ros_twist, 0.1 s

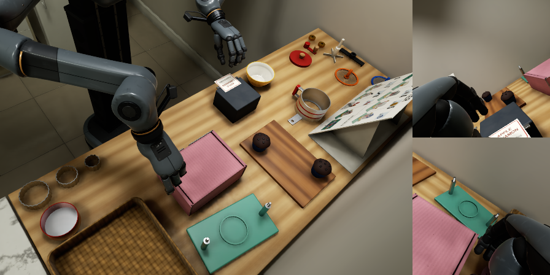R 596 -365 165, -17 15 -97, 96 -20 -20, 30, tips 17 23 123, 25 69 125, 6 70 125, -17 93 121. L 462 79 138, 49 -24 -84, -83 17 -53, 34, tips 17 -21 124, 26 -72 125, 6 -72 125, -15 -72 121. Base. Camera 819 -636 819, -26 51 -82, 78 62 13

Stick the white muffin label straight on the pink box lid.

right_twist: {linear: {x: 0.001, y: -0.006, z: 0.005}, angular: {x: -0.02, y: 0.02, z: -0.02}}
right_gripper: {position: 0.026}
right_thumb: {thumb_x: 0.000, thumb_y: 0.000, thumb_z: 0.000}
right_index: {index_x: 0.000, index_y: 0.000, index_z: 0.000}
right_middle: {middle_x: 0.000, middle_y: 0.000, middle_z: 0.000}
right_ring: {ring_x: 0.005, ring_y: -0.051, ring_z: 0.000}
left_twist: {linear: {x: 0.008, y: 0.027, z: -0.055}, angular: {x: 0.00, y: 0.00, z: 0.00}}
left_gripper: {position: 0.034}
left_thumb: {thumb_x: 0.000, thumb_y: 0.000, thumb_z: 0.000}
left_index: {index_x: 0.000, index_y: 0.000, index_z: 0.000}
left_middle: {middle_x: 0.000, middle_y: 0.000, middle_z: 0.000}
left_ring: {ring_x: 0.000, ring_y: 0.000, ring_z: 0.000}
cmd_vel: {linear: {x: 0.000, y: 0.000}, angular: {z: 0.00}}
